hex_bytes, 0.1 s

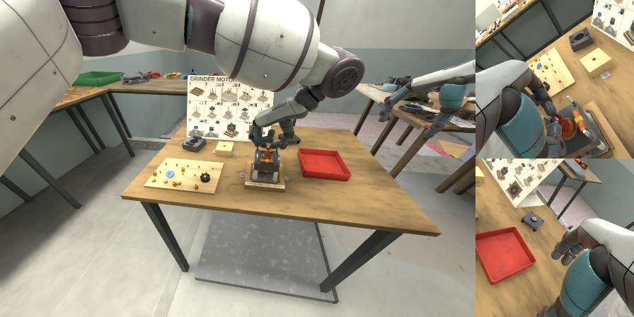R 488 199 424, -1 100 0, -42 0 91, 87, tips 21 4 153, 33 112 155, 9 112 155. L 94 285 418, 0 100 0, 99 0 -14, 5, tips 24 -39 134, 27 -73 135, 9 -55 81. Base. Head 4 38. Camera 418, 0 61 79, 100 0 0

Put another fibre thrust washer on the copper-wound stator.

8008008008008008004328008008008008008008008008007FE80084F800800800FFF800800800800800800800800800800800800800800
